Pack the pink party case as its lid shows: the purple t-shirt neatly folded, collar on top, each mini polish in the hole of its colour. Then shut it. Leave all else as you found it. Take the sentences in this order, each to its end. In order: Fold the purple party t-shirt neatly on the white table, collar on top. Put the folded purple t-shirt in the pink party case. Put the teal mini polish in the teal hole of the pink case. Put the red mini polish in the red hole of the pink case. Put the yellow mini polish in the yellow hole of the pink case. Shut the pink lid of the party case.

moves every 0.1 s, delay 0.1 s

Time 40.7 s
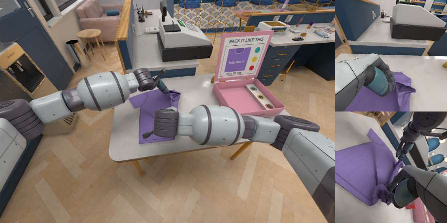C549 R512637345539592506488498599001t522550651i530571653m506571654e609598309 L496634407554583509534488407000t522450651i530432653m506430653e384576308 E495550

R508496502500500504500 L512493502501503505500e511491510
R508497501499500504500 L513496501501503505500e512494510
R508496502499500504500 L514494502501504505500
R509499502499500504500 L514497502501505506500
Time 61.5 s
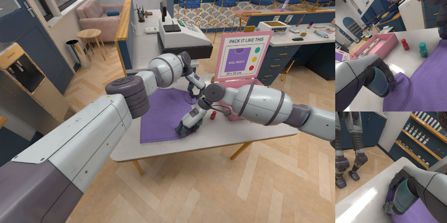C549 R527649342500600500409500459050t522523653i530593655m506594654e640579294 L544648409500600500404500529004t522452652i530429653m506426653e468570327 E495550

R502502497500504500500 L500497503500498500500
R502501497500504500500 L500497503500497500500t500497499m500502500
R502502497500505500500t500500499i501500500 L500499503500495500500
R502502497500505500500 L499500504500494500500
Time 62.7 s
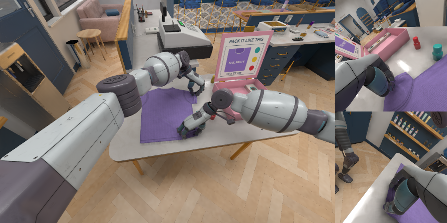C549 R530649338500600500402500480050t521523653i530593655m506594654e646577286 L543647415500600500400500507001t521451652i530430654m506429653e461570328 E495550

R502502496500505500500 L500500506500495500500i500504499
R502502496500505500500t500499500 L500500506500495500500m500501500
R503501497500504500500 L500500505501495500500t501495499
R502501498500504500500 L501500505501496500500
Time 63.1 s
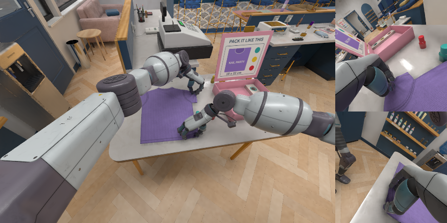C549 R530649337500600500401500487050t521523653i530593654m506594654e648576284 L544647417500600500400500499001t521452652i530431654m506430653e461569328 E495550

R502501498500503500500 L500501505500496500500
R501501498500502500500i500500501 Li500505499m500501500
R501502499500501500500t501500500 L500500502
Ri499501500
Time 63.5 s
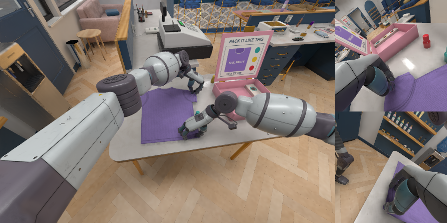C549 R531649336499600500401499490050t521522653i530592655m506594654e649576283 L544647418500600500400500496000t521451652i530431654m506430653e461569328 E495550

Lt501494498
Lm500501500
R500501500i500501500
R501499500
R501496500
R501493501t501501500i501500500m500499500
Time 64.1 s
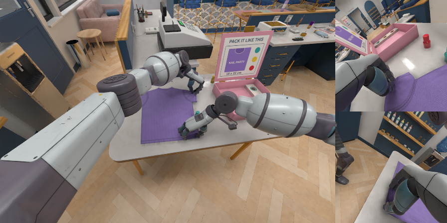C549 R531648336500600500401500490050t521523653i529593655m506594654e649575282 L544647418500600500400500496000t521451652i530431654m506431653e461569328 E495550

R501492502t500501500i501499500 Li500505498
R502494503t500503500i500498500
R503497504t500507499i500495499m500498499
R506499507500501500500t500501500i500499500m500499500
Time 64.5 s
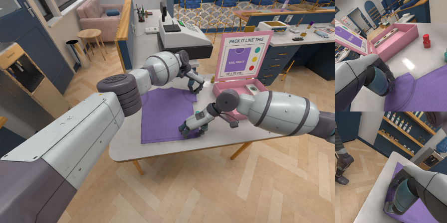C549 R531646337500600500401500490048t522524653i530592655m506593654e650574283 L544647418500600500400500496000t521451652i530431654m506431653e461569328 E495550

R510500511t500502500i500498500m500499500
R511500512500501500500t500498501i500501501m500499501
R510500511t500499500
R507501508i500501500
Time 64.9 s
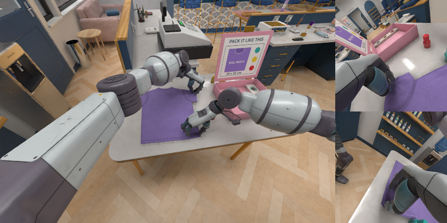C549 R535645341499600500400499491044t522526653i530590655m506591655e650574282 L544647418500600500400500496000t522451652i530431654m506431653e461569328 E495550

R503503504
R500506500
R500508499
R500508500
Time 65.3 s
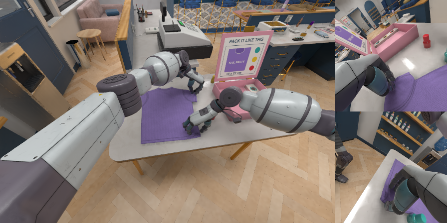C549 R536647342500600500400500491045t522525653i530591655m506591655e650575282 L544647418500600500400500496000t522451652i530431654m506431653e461569328 E495550

R500507500
R500505500
R501503500500501499500
Rm500501500
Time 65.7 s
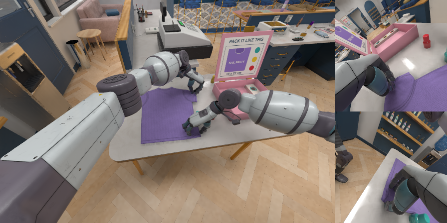C549 R536649343499600500400499491044t522525653i530591654m506590654e650575282 L544647418500600500400500496000t522451652i530431654m506431653e461569328 E495550

hold
hold
R499503500
R497503500t500504500i500498500m500499500
R495503500t500507499i500496500m500498500
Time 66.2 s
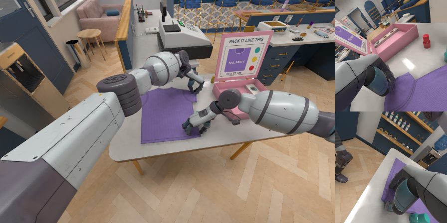C549 R536649343500600500400500492043t522526653i530589654m506590654e650575282 L544647418500600500400500496000t522451652i530431654m506431653e461569328 E495550

R495503500t500510499i500495500m500497500e498499504
R496503500t500508499i500496500m500497500
R497503500t500507499i500497500m500497500
R497503500t500505499i500497499m500497500
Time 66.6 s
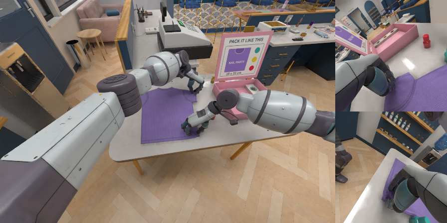C549 R534649342500600500400500492028t522536652i530582654m506585653e649575284 L544647418500600500400500496000t522451652i530431654m506431653e462569328 E495550

R497503500t500504499i500497499m500497500
Rt500503500i500498500
R498502500m500499500
R498502500500500500500t500502500i500499500m500499500
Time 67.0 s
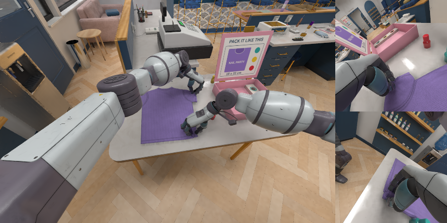C549 R533649342500600500400500492020t522540652i530579653m506582653e648576284 L544647418500600500400500496000t522451652i530431654m506431653e462569328 E495550

Rt500503499i500498500m500498500
hold
Rt500502500
R500502500
Rt500501500i500499500m500499500
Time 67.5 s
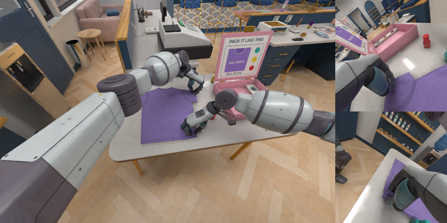C549 R532649342500600500400500492014t522543651i530576653m506579653e648576284 L544647418500600500400500496000t522451652i530431654m506431653e462569328 E495550

R500502500t500502500
Rm500499501
Ri500499500m500499501
Rt500501500
Rt500502500i500498500m500498500
hold
Ri500498500
Rt500502499i500498500m500499500
hold
Rm500499500
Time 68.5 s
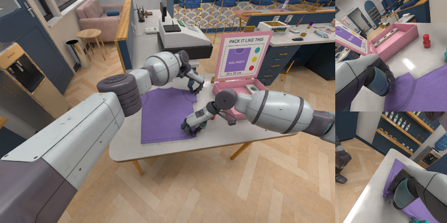C549 R532649342500600500400500492007t522547650i530573653m506576653e648576284 L544647418500600500400500496000t522451652i530431654m506431653e462569328 E495550

Rt500501500
L500499500
R500500500500500499500 L499497499
R500499500500500498500i500499500 L498495499500499499500
R499499500500500498500m500499500 L497494499
R499498500500499498500t500501500 L497493499500500498500
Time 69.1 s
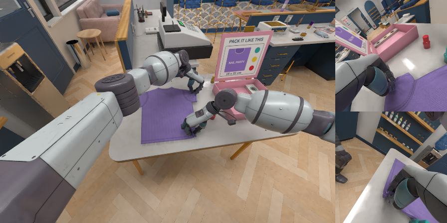C549 R532649342501600500400501492006t522547651i530573653m506576653e648576285 L543646418500600500400500495000t522451652i530431654m506431653e458569329 E495550

R499497500500499498500i500499500 L496493499
R499496500501500497500 L496493498500500499500
R499496500501500497500 L495493498500499499500
R499496500500499497500t500501500i500499500m500499500 L494492498
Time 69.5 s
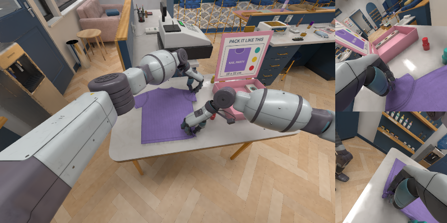C549 R532648342505600501400505491005t523548651i530572653m506575653e647575286 L541642417502600500400502495000t522451652i530431654m506431653e452569329 E495550

R498496500500499498500 L494492498500500498500
R498497500500500498500 L493492499500500498500
R498497500500500497500i500499500 L493492499
R498497500500500496500t500501500m500499500 L493491498500499498500
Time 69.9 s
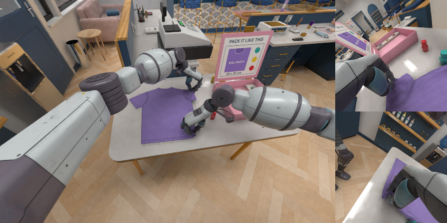C549 R532646342508600501401508491003t523549651i530571653m506574653e646575288 L539639417504600500400504494000t522451652i530431654m506431653e447569329 E495550

R497497500501500496500 L491491498500499497500
R496497500501500495500i500499500 L489493498500500497500e480499500
R496497500500500495500t500502500 L488492498500500497500e480498500
R496497500500500494500m500499501 L487491498500500496500
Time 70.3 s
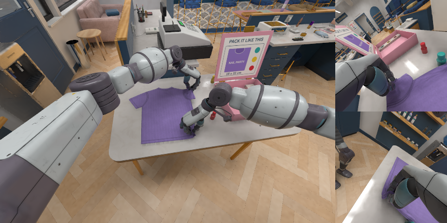C549 R531645342514599502401514491002t523549651i530571653m506573653e644575291 L536636416507600501400507494000t522451652i530431654m506431653e439568329 E495550

R496496500501500494500i500499500 L485491499500499496500
R494497499501499494500i500498499m500498500 L483492498500499496500
R494497499501500494500t500502500i500497500 L482492498500500496500
R494498499501500493500 L482492498500500495500
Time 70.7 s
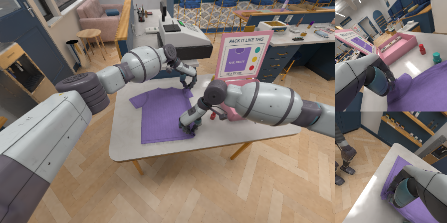C549 R529644342522598503403522490001t523549651i530570653m506572653e640575295 L529632415512599502401513493000t522451652i530431654m506431653e429569328 E495550

R493498500501500493500t500503499m500499500 L483493498500500495500
R493499499500500493500t500504499i500497499m500498500 L482496498500500496500
R494499499500500494500 L482498498500500496500e481503495
R494499499500500494500 L483499498500499496500
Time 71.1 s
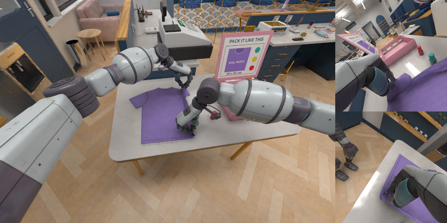C549 R527643342531595503405531491000t522549652i530570654m506570653e636575300 L522629414519598502402519493000t522451652i530431654m506431653e421571325 E495550

R494500500501500494500t500504499i500496499 L483500499500499496500
R494501499501500493500m500499500e487498514 L484501498500499495500
R494501499501500493500 L483502498499499495500
R494500500501500493500t500505499 L484503498499499495500
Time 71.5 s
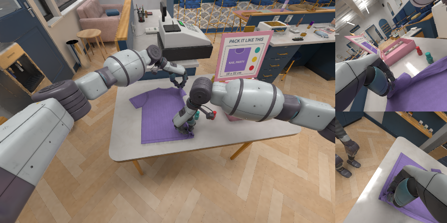C549 R525643342540591505409541491000t522550652i530569654m506569653e631575306 L515629414525597503404526491000t522451652i530431654m506431653e413574322 E495550

R494501499500500493500m500499500 L485504499500500496500
R495501500501500493500 L485505498500500496500
R494500500501500493500i499495499m500499500 L485504498500499495500
R494500499501500494500t500505498 L485505499500499495500
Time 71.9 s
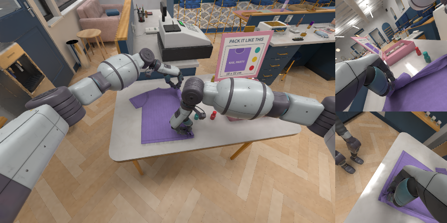C549 R523643341548587505413548492000t522550652i530570654m506569653e625576310 L510631413530595503405530491000t522451652i530431654m506431653e408579319 E495550

R494501499500500494500 L486505499500499496500
R495501499500500494500t500506498i500494498m500499500 L487505499500499496500e489506493
R495501499501500494500 L487505499500499496500
R495501499501500494500 L488506499500500496500
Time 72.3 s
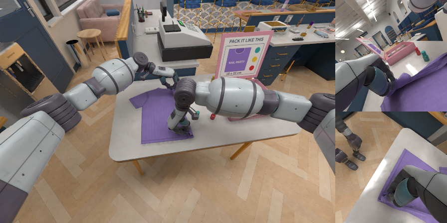C549 R521643341555583506417556492000t522549652i530569654m506568654e619576315 L504632413536593504407536489000t522451652i530431654m506431653e404582316 E495550

R495501500501500495500 L489506499501500496500
R496501500500500495500 L489506499501500496500
R496502500500500495500 L489508499500499496500
R496502499500500495500 L490507499500499497500
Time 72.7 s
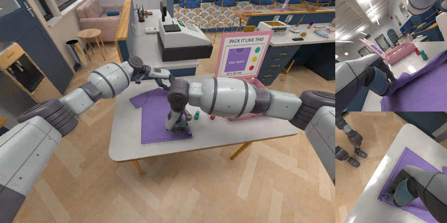C549 R520643341561579506422562493000t522549652i530569654m506568654e614576318 L500634412541591504410542489000t522451652i530431654m506431653e402586313 E495550

R496502499501500496500 L490507499500500497500
R496502499501500496500 L492507499500500497500
R497502500501500496500 L492509499500500497500
R497501500500500497500 L493507500500500497500
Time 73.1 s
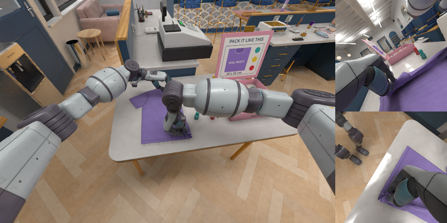C549 R519644341566575507426567493000t522549652i530569654m506568654e610577320 L496637412545589505412546489000t521451652i530431654m506431653e401590311 E495550

R497501500500500497500 L493507500500500497500
R497502500500500497500 L494506500500499497500
R497502500500500497500 L494507499
R498501499 L495504500500500499500
